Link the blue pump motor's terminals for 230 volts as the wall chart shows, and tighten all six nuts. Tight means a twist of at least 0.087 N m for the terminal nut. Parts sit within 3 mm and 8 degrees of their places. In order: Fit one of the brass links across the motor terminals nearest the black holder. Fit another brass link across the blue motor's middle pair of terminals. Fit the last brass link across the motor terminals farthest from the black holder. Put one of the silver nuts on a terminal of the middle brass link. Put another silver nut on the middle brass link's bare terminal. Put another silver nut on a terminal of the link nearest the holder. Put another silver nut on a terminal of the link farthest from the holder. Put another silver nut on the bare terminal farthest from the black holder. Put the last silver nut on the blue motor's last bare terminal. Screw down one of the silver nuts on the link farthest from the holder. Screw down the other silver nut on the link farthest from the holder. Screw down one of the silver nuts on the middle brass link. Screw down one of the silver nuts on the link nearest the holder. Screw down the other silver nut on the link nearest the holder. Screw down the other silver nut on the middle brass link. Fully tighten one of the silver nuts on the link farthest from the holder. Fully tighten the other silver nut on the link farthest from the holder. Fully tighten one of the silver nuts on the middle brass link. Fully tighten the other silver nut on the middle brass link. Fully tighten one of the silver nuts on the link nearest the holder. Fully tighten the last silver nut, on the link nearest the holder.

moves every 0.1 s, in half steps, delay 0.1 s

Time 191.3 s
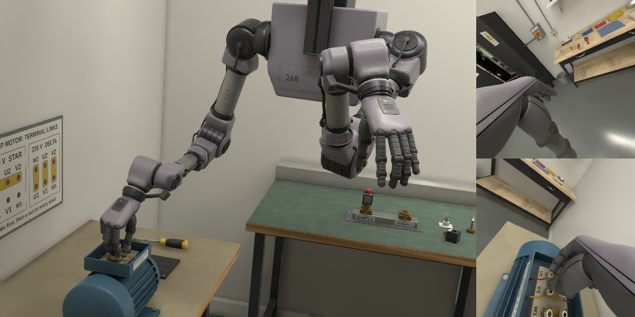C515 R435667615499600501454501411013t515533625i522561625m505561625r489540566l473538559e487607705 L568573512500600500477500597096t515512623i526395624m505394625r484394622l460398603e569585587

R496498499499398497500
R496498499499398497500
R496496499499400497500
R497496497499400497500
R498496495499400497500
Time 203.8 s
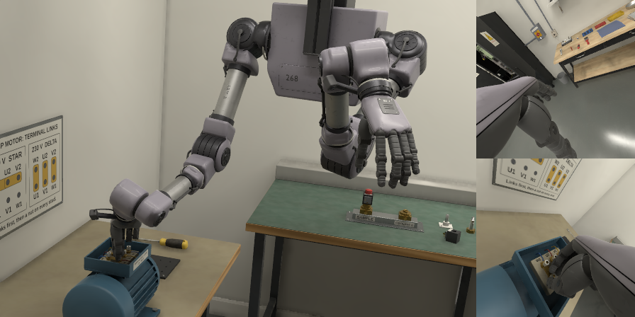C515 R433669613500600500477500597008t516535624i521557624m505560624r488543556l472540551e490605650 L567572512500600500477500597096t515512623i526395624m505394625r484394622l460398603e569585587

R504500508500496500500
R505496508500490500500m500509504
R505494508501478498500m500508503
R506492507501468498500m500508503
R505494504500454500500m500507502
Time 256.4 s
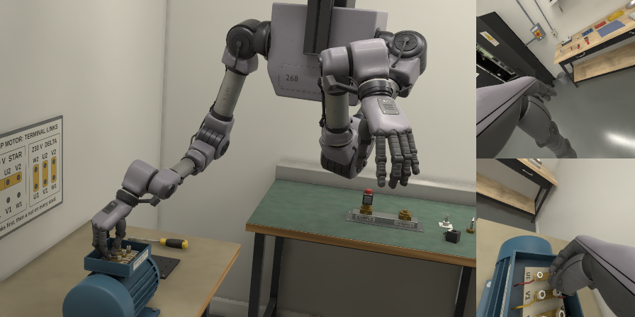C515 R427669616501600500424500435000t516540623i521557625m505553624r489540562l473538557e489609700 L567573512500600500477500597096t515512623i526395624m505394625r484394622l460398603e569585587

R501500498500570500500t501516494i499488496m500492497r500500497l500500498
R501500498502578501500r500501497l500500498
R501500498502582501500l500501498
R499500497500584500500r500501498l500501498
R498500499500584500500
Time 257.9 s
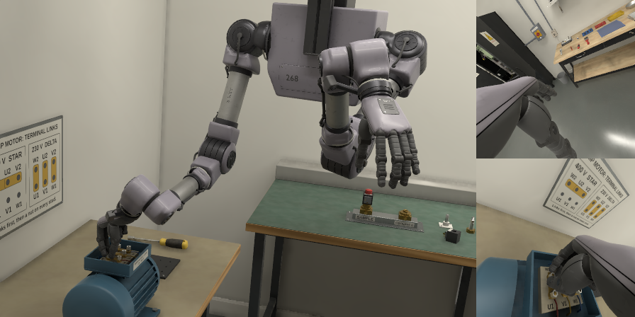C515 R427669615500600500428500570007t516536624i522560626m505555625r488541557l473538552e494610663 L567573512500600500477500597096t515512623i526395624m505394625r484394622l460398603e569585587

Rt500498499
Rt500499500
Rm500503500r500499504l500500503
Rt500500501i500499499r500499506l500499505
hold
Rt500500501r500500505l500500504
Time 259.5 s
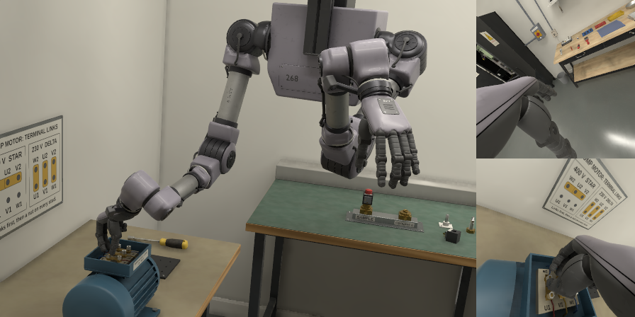C515 R427666615500600500428500570013t515533624i522561625m505560625r489540566l473538559e494610664 L567573512500600500477500597096t515512623i526395624m505394625r484394622l460398603e569585587

hold
R500500500
R502498507500494500500
R503496514500488500500
R506498524500478500500
R509500527500468500500
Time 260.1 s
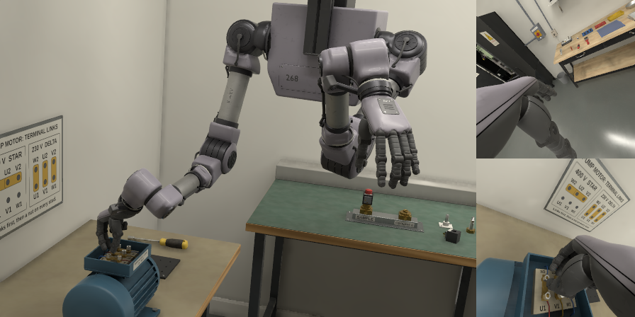C515 R427666617500600500424500565013t515533624i522561625m505560625r489540566l473538560e494611666 L567573512500600500477500597096t515512623i526395624m505394625r484394622l460398603e569585587

R507502526500462500500
R506502519500460500500
R504500512500450500500
R502500505500434500500
R501500503500418500500
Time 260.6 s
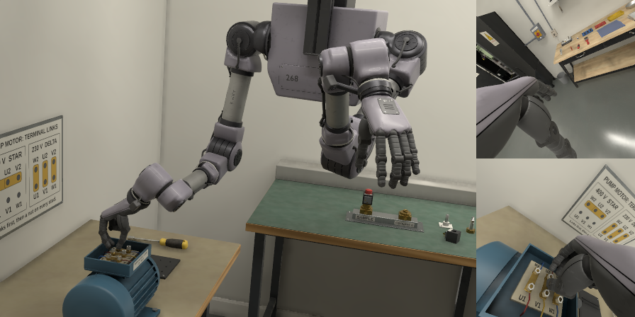C515 R429666622500600500404500528013t515533624i522561625m505560625r489540566l473538560e499613682 L568573512500600500477500597096t515512623i526395624m505394625r484394622l460398603e569585587

R501500503500406500500
R501500504498400499500
R499500504498400499500
R499500502498398499500
R497500501498400499500
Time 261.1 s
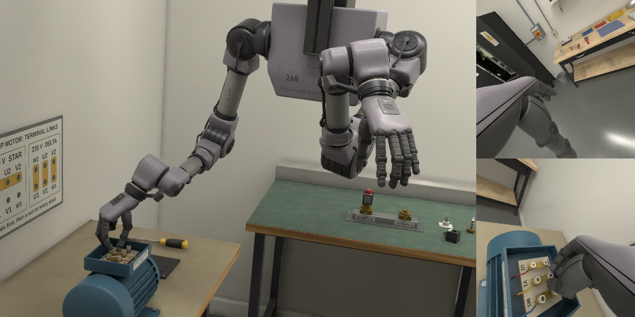C515 R429666623500600501418500443013t515533624i522562625m505560625r489540566l473538560e493609705 L567573512500600500477500597096t515512623i526395624m505394625r484394622l460398603e569585587

R497498501498398499500
R496498501499398497500
R496498501499400497500
R496498501501400498500
R496498501501396498500
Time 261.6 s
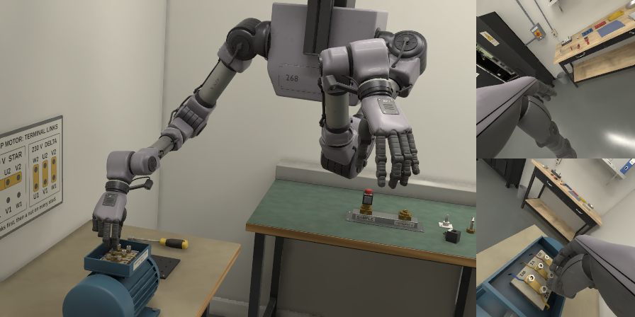C515 R429666624499600501499501400013t515533624i522562625m505560625r489540566l473538560e470596715 L568573512500600500477500597096t515512623i526395624m505394625r484394622l460398603e569585587

R497498497499398496500
R497498497499398496500
R499498496501398498500
R501498498501410498500
R503500499501422496500
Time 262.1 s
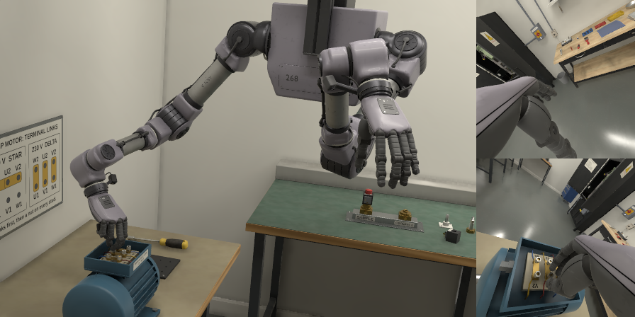C515 R428666623499600499580501441013t515533624i522562625m505560625r489540566l473538560e458595696 L567573512500600500477500597096t515512623i526395624m505394625r484394622l460398603e569585588

R503502499503438497500
R503504499503452499500
R502508501503468499500
R500510500503478499500i500499500
R500506500502490501500t500504500i500496500m500496500
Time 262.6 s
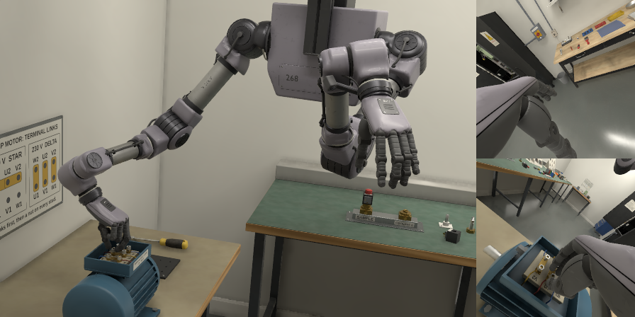C515 R428668623500600499599499483013t515533624i522562625m505560625r489540566l473538560e459597677 L567573512500600500477500597096t515512623i526395624m505394625r484394622l460398603e569585588

R500504500502496501500
Ri500495500m500496500
Rt500504500i500495500m500501500
R500500500500502500500i500495500
R500500500t500502499i500499499m500498499
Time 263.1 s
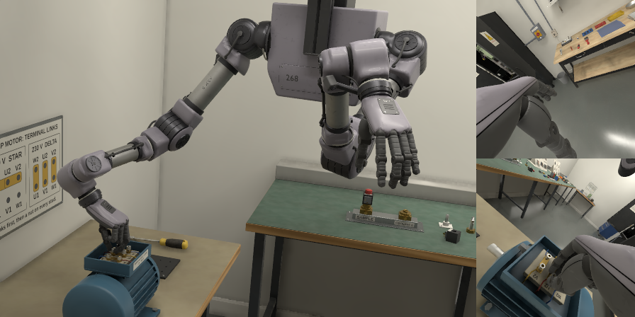C515 R428668623500600500599500486005t515537624i521556626m505558625r489540566l473538560e460597674 L567573512500600500477500597096t515512623i526395624m505394625r484394622l460398603e569585587

R500500500500508500500t501508497i500496498m500494498r500500499l500500498
R500500500500518500500t501510496i500495498r500500497
R499500502500534500500t501509497i500496498m500497499l500500497
R499500502500548500500t501510497i500495498m500497499r500500497
R501500503500564500500t501511496i500494497m500495498r500500497l500500498
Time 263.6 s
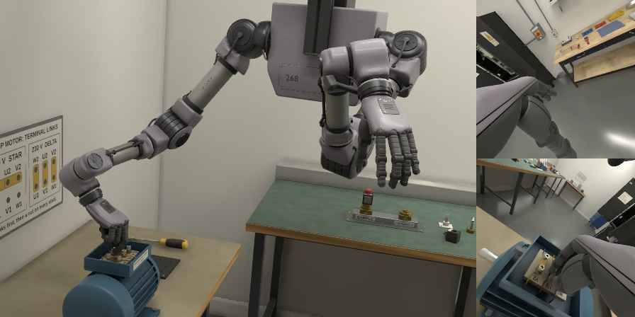C515 R428669623500600500595500468002t515538624i521555625m505556625r489540563l473538557e459597679 L568573512500600500477500597096t515512623i526395624m505394625r484394622l460398603e569585587

R501500503500580500500t501513495i499493497m500494497l500500498
R501500503499590502500t502514494i499492497m500493497r500500497l500500498
R503500503497592501500t502516494i499491497m500492496r500501497l500500498
R504500501498592499500t502515494l500501498
R502500501500594500500r500501498l500501498
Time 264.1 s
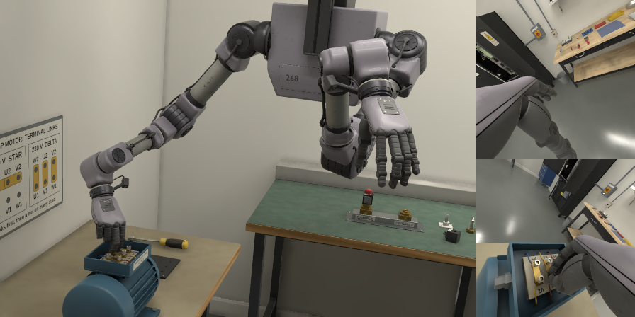C515 R429669624500600501545501411001t515540623i521555625m505556625r488541558l473538554e460595703 L567573512500600500477500597096t515512623i526395624m505394625r484394622l460398603e569585587

R503500499499596502500i499490496m500491496r500501498l500501498
R503500499497594501500
R503500499497594501500
R501500496499594502500r500501499l500501499
R501498496501594503500
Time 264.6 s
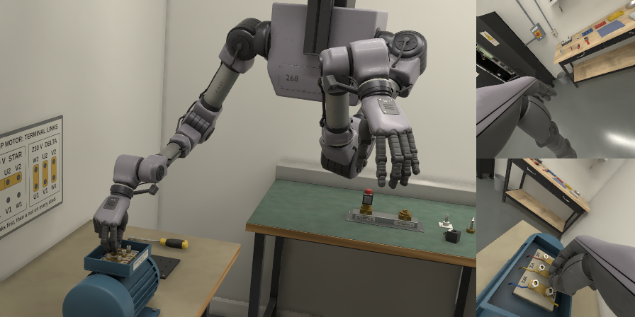C515 R429669623501600500460500408000t515540623i521555625m505556625r488542556l472539552e476600713 L568573512500600500477500597096t515512623i526395624m505394625r484394622l460398603e569585587

R501498496501594503500
R499500497501596503500
R499500497501596503500t502516494i499491497
R499498497502596501500
R497498497502594501500
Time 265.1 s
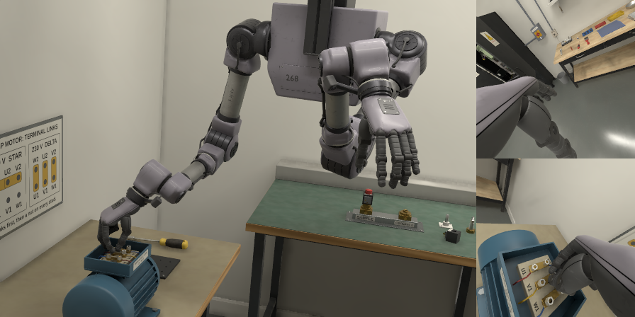C515 R429669622501600500404500472000t515540623i521555625m505555625r488543555l472540551e496610700 L568573512500600500477500597096t515512623i526395624m505394625r484394622l460398603e569585588

R497498497502596501500
R496498499501594503500
R496498499502594501500
R496498499502594501500
R496498501502590501500
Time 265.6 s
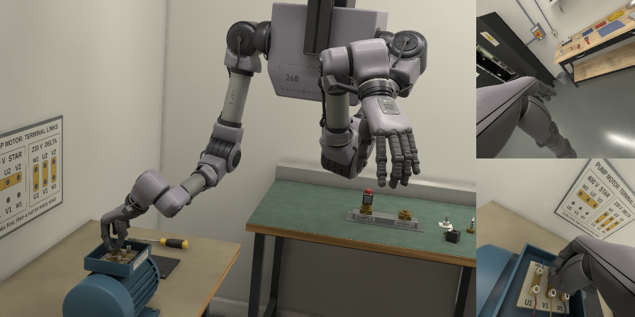C515 R429669622500600499418501557000t515539623i521555625m505555625r488543555l472540551e498613677 L568573512500600500477500597096t515512623i526395624m505394625r484394622l460398603e569585588

R495498502500584500500t502514495i499493497m500494497
R497498503501570498500t501505498i500497499m500497499
R497498503503554499500t500499500i500501500m500501500
R499498504503540499500
R499500502500526500500i500501500m500501500
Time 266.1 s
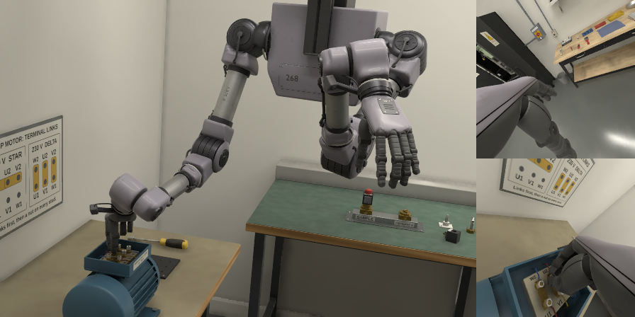C515 R428669622500600500469500595004t515537624i521555625m505556625r488543555l472540551e488608660 L567573512500600500477500597096t515512623i526395624m505394625r484394622l460398603e569585588

R499500502500514500500t500500499i500501500m500501500
Rt500499499i500503500m500503500
Rt500499499i500504500m500504500
Rt501499500m500505500
hold
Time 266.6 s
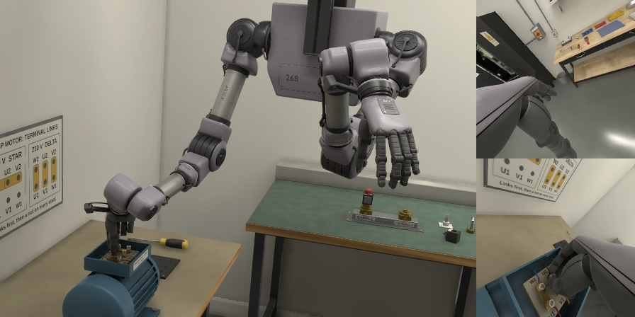C515 R428668622500600500478500598008t515535623i521559625m505558624r488543555l472540551e486607658 L567573512500600500477500597096t515512623i526395624m505394625r484394622l460398603e569585587

R502496501500494500500m500504501
R502492501500488500500t500501500i500499500m500504501
R502490501500476500500
R503490499500466500500i500501500m500500501r500499502l500499501
R504494499500450500500t500499500m500498500r500499505l500499504
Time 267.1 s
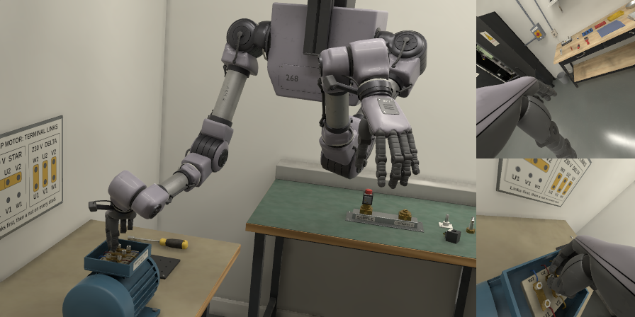C515 R428667622500600500465500594011t515535623i522559625m505563625r488543555l472540551e488608660 L567573512500600500477500597096t515512623i526395624m505394625r484394622l460398603e569585587

R503496499500436500500t500498501m500498500r500499505l501498505
R502498501500420500500r500499505l500498505
R501500503498408499500t500498501r500499505l500499504
R503502503498402499500r500499505l500500503
R501500503499402502500
